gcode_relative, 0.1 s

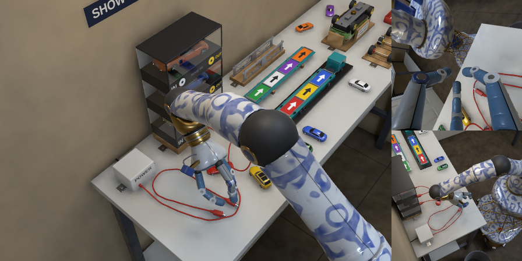R 427 56 126, -71 -2 -71, 71 4 -71, 25, tips 0 -20 147, 18 11 146, -18 10 147. Base. Camera -7 395 955, 58 -35 -73, -57 -82 -6

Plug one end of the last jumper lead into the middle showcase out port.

G91 G1 X6.4 Y7.1 Z-4.0 A0.1 B-0.5 C6.7 S25.2
